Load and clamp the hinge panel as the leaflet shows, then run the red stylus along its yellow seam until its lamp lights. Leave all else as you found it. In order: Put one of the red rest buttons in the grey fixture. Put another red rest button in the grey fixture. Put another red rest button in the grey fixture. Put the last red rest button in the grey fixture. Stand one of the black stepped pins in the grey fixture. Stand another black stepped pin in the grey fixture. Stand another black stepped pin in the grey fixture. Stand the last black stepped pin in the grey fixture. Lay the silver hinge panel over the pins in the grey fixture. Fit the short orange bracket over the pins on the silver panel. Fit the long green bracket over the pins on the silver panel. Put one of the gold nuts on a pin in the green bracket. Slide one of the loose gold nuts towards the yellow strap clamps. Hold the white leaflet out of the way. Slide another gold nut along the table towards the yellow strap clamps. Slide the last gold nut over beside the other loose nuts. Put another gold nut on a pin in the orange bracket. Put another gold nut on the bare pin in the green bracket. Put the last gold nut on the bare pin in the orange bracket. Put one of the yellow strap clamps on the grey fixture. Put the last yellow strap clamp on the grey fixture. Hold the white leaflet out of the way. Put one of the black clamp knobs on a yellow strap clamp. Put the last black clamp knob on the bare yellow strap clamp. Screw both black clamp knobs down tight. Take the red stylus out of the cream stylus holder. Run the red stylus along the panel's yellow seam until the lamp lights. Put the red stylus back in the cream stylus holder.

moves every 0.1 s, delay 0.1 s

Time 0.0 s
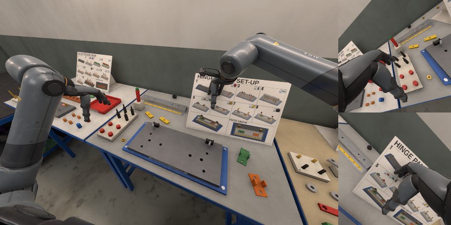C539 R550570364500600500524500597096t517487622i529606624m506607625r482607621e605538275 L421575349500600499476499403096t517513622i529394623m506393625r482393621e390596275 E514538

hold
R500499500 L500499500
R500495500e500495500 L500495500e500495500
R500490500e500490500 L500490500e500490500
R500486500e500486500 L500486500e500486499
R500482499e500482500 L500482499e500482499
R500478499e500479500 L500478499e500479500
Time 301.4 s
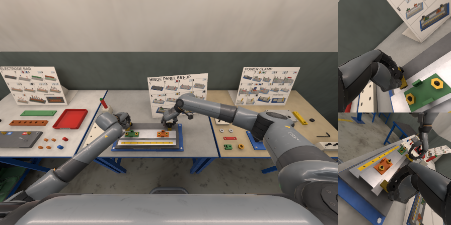C552 R500659349502600500400502493028t516524623i526570625m506568624r487540559e586584297 L430660349499600500490500401028t517477623i525432625m506434624r487459559e391603244 E500552

R502501499501544501500r500501499 L501500500500544499500r500499499
R501501499501544501500 L500501500500543499500e486464531
R501501499501544500500 L500500500499543499500
R501501499501545500500 L500500500499544500500
R500501499500546500500 L501500500499546500500
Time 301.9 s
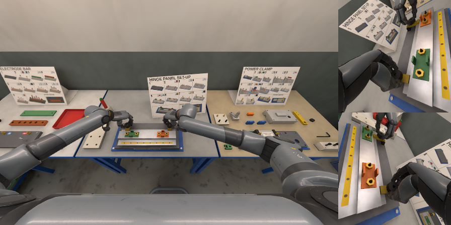C552 R500659349500600500427500568028t516525623i526570625m506568625r487542557e591599281 L430660349499600500420500440028t517477623i525432625m506434624r487458557e380583259 E500552

R500501499500549500500 L501500500499549499500
R500501499501551499500 L501500500499552499500
R500501499501553499500 L501500500500553500500
R500501499500553499500e449513498 L501500500500552500500
R500501499500552499500e449505506 L501500500499552501500
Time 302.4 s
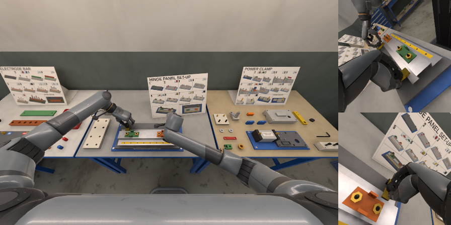C552 R500659349499600501508500600028t516525623i526570625m506567624r487542557e571616269 L431660349501600501404501527028t517478623i525432625m506434624r487458557e391585277 E500552

R500501499500549499500 L501500500499550501500
R500501499500541499500t504517496r500501499 L501500500499541501500
R499501499500530498500 L501500500499530501500
R499501499500515498500 L501500500500516501500
R500501500499505499500
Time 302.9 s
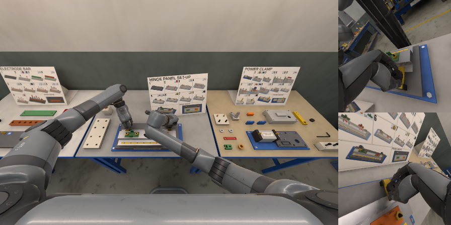C552 R500659349500600501577500564027t517524623i526570625m506567624r486543556e548617271 L431660349502600499451502587028t517478623i525432625m506434624r487458557e404584292 E500552

hold
L501500500499500501500
hold
hold
R500500500500499500500t501511498i499494499m500495499 Lt500489498i500506499m500505499
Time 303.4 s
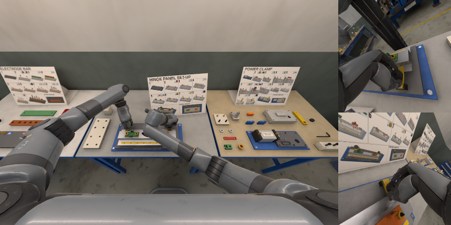C552 R500659349500600500580500560027t517524623i526570625m506567624r486543556e546617271 L431660349501600499455502589028t517478623i525432625m506434624r487458557e405584293 E500552

Rt500503500i500499500m500499500 L500500500t500497500i500501500m500501500
R500500500t500499500i500501500m500501500 Lt500501500i500499500m500499500
R500499500500498500500t500499500i500501500m500501500 L500499500500498500500t500501500i500499500m500499500
R500496500500488500500t500498500i500502500m500502500 L500496501500488500500t500502500i500498500m500498500
R500493500500476500500t500498500i500502500m500503500e529502500 L500493501500476500500t500502500i500497500m500497500
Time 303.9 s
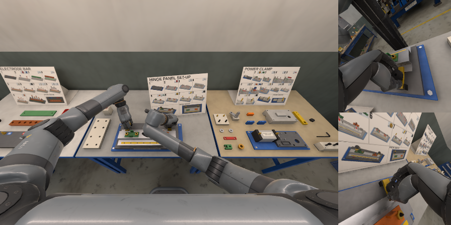C552 R500659348500600500577500563031t517522624i526572625m506569625r486543556e546617271 L431660349501600499452502588032t517480624i526430625m506433625r487458557e405584292 E500552

R501494500500463500500t500494500i501506500m500508500r500499503e544500499 L500494500500463500500t500506500i501492500m500490500r500501502
R501497500500453500500i500504500m500508500r500499505e552497498 L500497500500453500500t500504500m500491500r500501505
R501500500500449501500m500505500r500499505 L499499500500449500500t500502500i500496500m500494500r500502506e468499464
R501500500500448501500t500499500r500499505 L499500500500448500500r500501506
R501500500500448501500r500499505e550480507 L499500500501448500500r500500505
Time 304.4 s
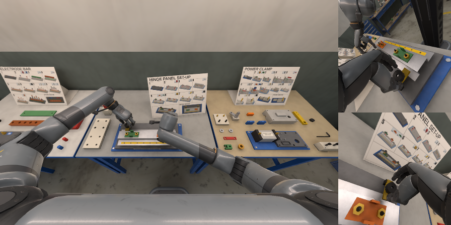C552 R500657349500600500511499599044t517517624i526577625m506577625r487542561e568616271 L431658349500600499405500530045t517484624i526423625m506423625r487460562e393584281 E500552

R501500501500449501500r500499505 L499500500501448500500r500500503
R501500501500450501500 L499500500501449500500r500500502
R501499501500452501500 L499501499501452500500e484495465
R500498502499454501500 L501501499501454499500e495514463
R500499503499454501500 L501500500501454499500e506531461
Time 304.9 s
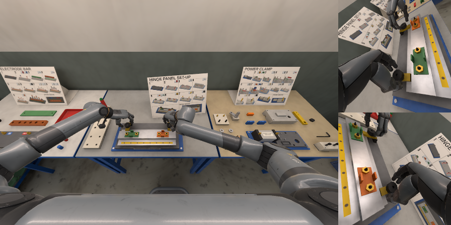C552 R500658349501600501427500569044t517517624i526577625m506577625r487541566e590602278 L430658349499600499419498442044t517484624i526423625m506423625r487460567e380581261 E500552

R500499502499455500500 L500500500501455500500
R501499502499456500500 L499500500501455500500e524542470
R500499502499454500500e478482526 L500500500501453501500
R499498501499451501500 L499500500501451501500
R498498500499449501500 L500500500501449501500
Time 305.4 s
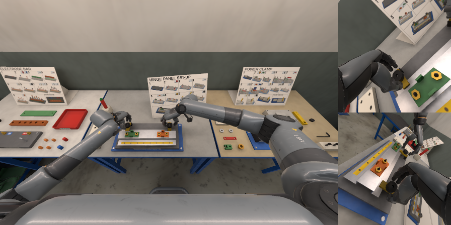C552 R501658349501600501400501492044t517517624i526577625m506577625r487541567e589584295 L430658349500600499491499400044t517484624i526423625m506423625r487460567e389601244 E500552

R497498501499448501500 L500501499500447502500
R497500501499447500500 L500501499500447502500e549529515
R498502500499447499500 L500503499500448501500
R498503499499451499500t500504500i500496500m500496500 L500505500500451501500t500496500i500505500m500504500
R498503499499460499500t500505500i499495500m500494500 L501505499499459502500t500495500i499506500m500505500
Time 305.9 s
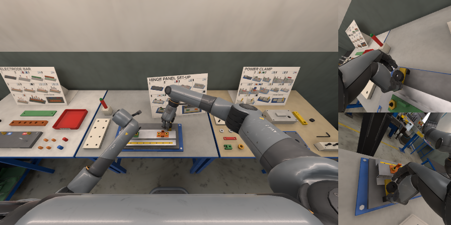C552 R500659349499600501449500414043t517517624i526577625m506577625r487541567e563582306 L429659349501600499576499435044t517484624i526423625m506423625r487460567e414619247 E500552

R499503499500471499500t500505500i499494500 L502504499499471502500i499506500m500505500
R500502499500484499500t500505500i499494500m500494500 L502502499500485501500t500499500i499507500m500505500
Rt500504500i500499500m500494500 L501500499500495501500t500501500i499507500m500505500
Rt500505500m500494500 Li499507500m500505500
Rt500510498i499493498m500495498 Li500501499m500505500
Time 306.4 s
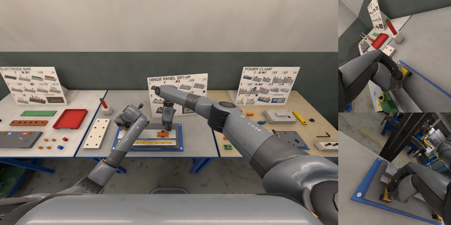C552 R500660349500600500483500402031t517523624i526572625m506569625r487541567e546580307 L429660349500600499594500466033t517481624i525432626m506431625r487460567e427622254 E500552

Rt502524493i499485496m500489495r500500497 Li500501499m500505500
R500500500500504500500t503529489i499482495m500486493 L501501499499504500500t500497500i500506499m500501500e493499499
R500500500500514500500t503528490m500486494r500500497e516500501 L501500500500514500500t501481496i499514497m500508496r500500498
R500500500500526500500t504531489i498481495m500484494r500500497 L501500500500526500500t503466489i498521493m500515492r500500497
R501499500500539500500t504531489i498480495r500500497 L501500500500540500500t504459484i498524491m500519491
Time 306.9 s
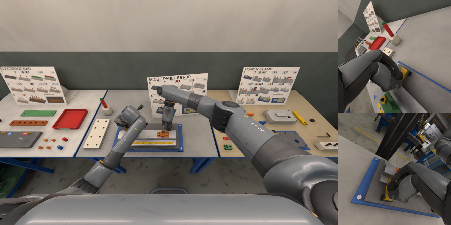C552 R500660349500600500469500405027t517526623i526570625m506568624r487541563e549580307 L429661349499600499588500453028t517479623i525433625m506435624r487460566e424621253 E500552

R501500500501548500500t505535486i498478494m500482493r500500497e559509491 L501500500500548499500t504462485m500517492r500500497
R501500500501552500500t505540482i498477492m500481491r500500497 L501500500500552499500t505460484i498524491m500518492r500500497
R502500500500552501500t506540482i498477492 L500500500500552500500e450471485
R502500501500552501500r500501497 L500500500500552500500r500500497
R502501501501552500500 L500500500500552499500
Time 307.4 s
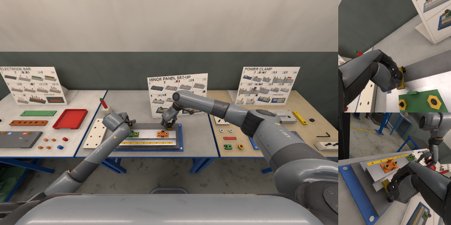C552 R500660349501600500407501464026t516526623i526569625m506567624r487541559e576584301 L430661349499600499519499402026t516478623i525434625m506435624r487460561e402612243 E500552

R502501500501549500500e534511474 L500500500500549499500
R502501500501546501500r500501499 L500500500500546499500t506461484r500499498
R501501500501545501500e514528469 L500501500499545499500
R501501500501544500500 L500501500499544500500e485464532
R501501499500544500500 L499501500500544500500r500499498
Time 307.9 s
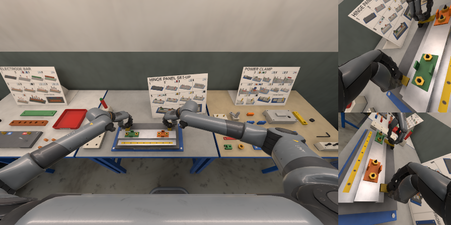C552 R500660349500600500413500549026t516526623i526570625m506567624r486542557e592591288 L430660350499600500436499423026t516477623i525434625m506435624r487459558e382589252 E500552

R500501499500545500500 L499501500500545500500
R500501500501548499500 L500500500499547499500
R500501499500550499500 L500500500499550499500
R500501500500552499500 L500500500499552500500
R500501500500553499500 L500500500500553500500
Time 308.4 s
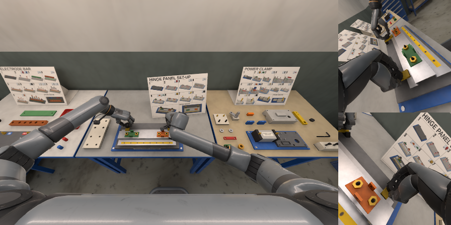C552 R500660349499600500481500598026t515526623i526570625m506567624r486542557e581611272 L431660349501600500400501499026t517477623i525434625m506435624r487458556e385585269 E500552

R500501499500553499500e450512500 L500500500500553500500
R500500499500553498500 L500500500499553500500
R501500499500549498500t510540482e448500506 L500500500499550501500
R501500499499540499500 L499500499500541501500i498526490m500516493r500499500
R501500498499528499500t514540482 L499500499500528501500
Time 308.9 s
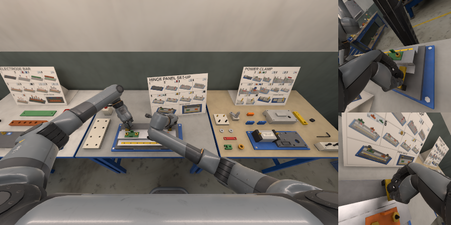C552 R500660348499600501567500574026t511526623i525568624m506567624r486542557e555618270 L431660349502600499439502580026t523477623i525432625m506437624r487458556e401585289 E500552

R501500498500515499500 L498500499500514501500t497462484i498528489
hold
hold
R501500498499512500500t516541482e491496505 Lt494461484m500513493
R501500498499523500500e484491513
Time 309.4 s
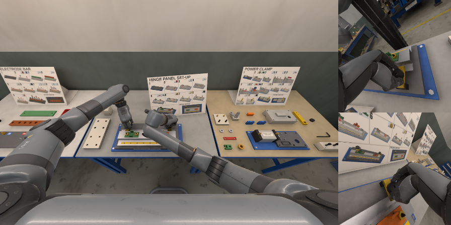C552 R499660349500600501580499560026t511525623i525568624m506567624r486542557e546617271 L431660349502600499454502589025t524477623i525432625m506438624r486457556e405585292 E500552

R500500498499528499500e483488517
R500500499500527499500e484487517
R500499499500517500500t517541481m500481492 Lt495462484
hold
R500499499499503500500
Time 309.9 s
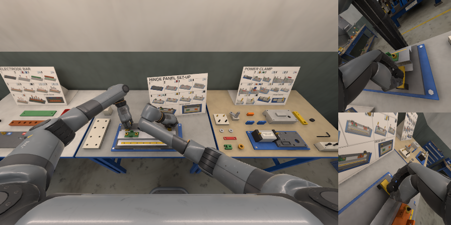C552 R500660348500600501596500527025t511526623i525568624m506566624r486542557e540612278 L431660349502600499454502589025t521477623i525432625m506438624r486457556e405585292 E500552

hold
R499499501t518541481i498477492m500484493
Rt513532489i498482495m500489496 Lt498471491i498521493m500510496
Rt505511498i499494499m500496499e501497504 Lt499489498i500507499m500504499
Rt499500500i500501500m500501500 L498499499t500501500i500499500m500499500
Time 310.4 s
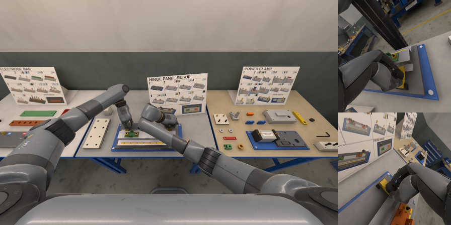C552 R500660348500600500596500526024t513525623i526569625m506564624r486542557e539612278 L431660349502600499454502589026t519477623i525432625m506438624r486457556e405585293 E500552

R499499502t500499500m500502500 Lt500501500i500499500
Rt501499500i500502500m500502500 Lt500501500i500498500m500498500
Rt501499500i500502500m500502500 Lt500501500i500498500m500498500
R499497501t502494500i501506500m500506500r500499502 L498498500t500504499i501494499m500492499r500501502
R500489501501499500500t503490500i501510500m500512500r500499505e496503495 L499490501t498508500i501491499m500485500r500501505
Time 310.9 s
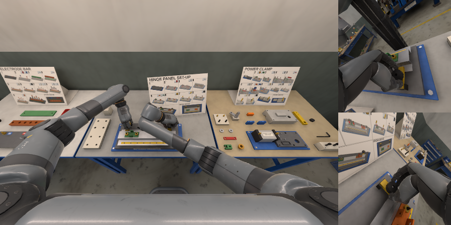C552 R500659348500600500597500525031t512522623i526572625m506567624r486542557e540611279 L431660349501600499455502589033t519481624i526429626m506434624r486457556e405585292 E500552

R504481500501497500500t504492500i501507500m500513500r500498506e491508484 L499479501500499500500t498506500i501493499m500485499r500503506
R516480497500490500500t503497500i500502500m500507501r500499506e508512482 L495469504500494500500t498501501m500493501r500502506
R527482495500483500500m500501500r500499505e535513489 L491462506500488500500t499498500r500501505
R535484495500479500500i500498500e551511492 L488455509500484500500m500502501r500500504
R537484495499477500500t500501500m500499500r500500502 L487453512500482500500
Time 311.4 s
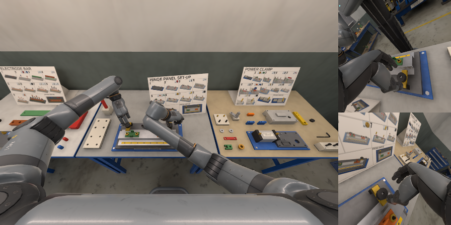C552 R508650348500600501591500542047t516515623i526579625m506579624r487540565e545615273 L428646351501600499445501583048t517485624i526421625m506421625r487460565e400580291 E500552

R535485495499476499500 L482456515500479500500
R532486495500476499500r500500501 L477464516499476500500t500501500i500499500m500499500
R535488495500477500500 L474475517500472500500e489484496
R541491494500478500500 L476485516500469500500t500502500
R548495493500481500500e555489474 L475492517500467500500i500499500
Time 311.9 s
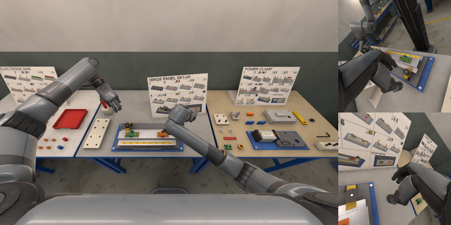C552 R527643345500600501564500577046t516515623i526578625m506578625r487540567e572617266 L417627359500600499414501551048t517485623i526421625m506421625r487460566e393571289 E500552

R550498493500483500500e553484472 L474497518500466500500
R541499495500481500500 L473499520501467500500
R530500496500478500500 L472500520501467500500
R525500497500477500500 L471500520501467500500
R526500496500477500500 L471501520500467500500
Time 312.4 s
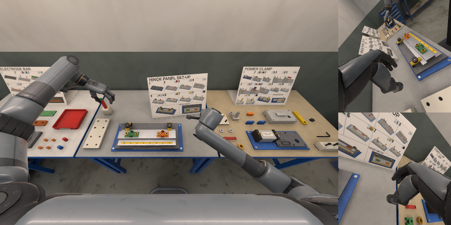C552 R548642342500600501531499595046t516515623i526578625m506578625r487540567e598609251 L402625369501600499400501491049t517486623i527420625m506420625r487460566e389569286 E500552

R529499496500477500500 L472501520500467501500
R532500496500477500500 L473501519501466501500
R533500496499478500500 L474501519501466501500
R531500495500479501500 L474502519501467501500e494496493
R525499496500483501500 L474505518501467501500
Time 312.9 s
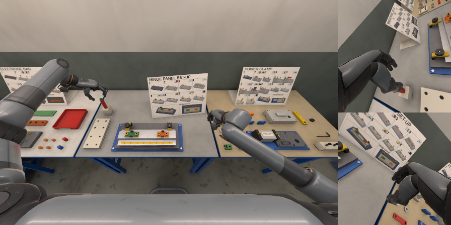C552 R564642340501600500489500599046t516515623i526578625m506578625r487540567e615593240 L388625380501600499424500435049t517486623i527420625m506420625r487460566e386569282 E500552

R518499498500489500500 L474508518501467501500
R509500500500495500500 L474515519501469501500
R503500500 L473520520501471501500
L479520516500477501500
L487516511500484501500
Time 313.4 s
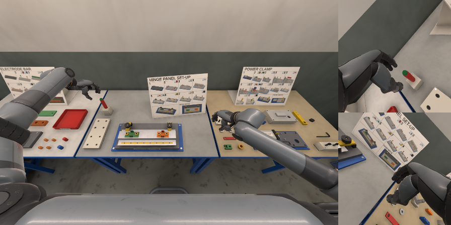C552 R570642339500600500475500597046t516515623i526578625m506578625r487540567e621582237 L374632390501600499472500404050t517486623i527420625m506420625r487460566e387570283 E500552

L494509505
L499504501501498501500
hold
R500500500
hold
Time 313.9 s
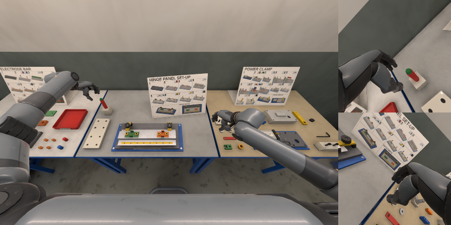C552 R570642339500600500475500597046t516515623i526578625m506578625r487540567e621582237 L372635392501600500482500402050t517486623i527420625m506420625r487460566e389571285 E500552

hold
R500501500
hold
hold
R500500500
hold
